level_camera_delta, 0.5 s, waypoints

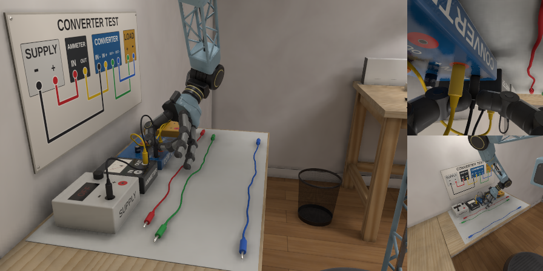R -125 352 857, -49 62 -61, 80 5 -59, 4, tips 0 -17 160, 30 95 176, 0 11 161, -30 95 176. Camera 408, 0 35 94, 100 0 0

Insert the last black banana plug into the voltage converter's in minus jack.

R500499500500500500518t500493499i500530481m500511499r500529482
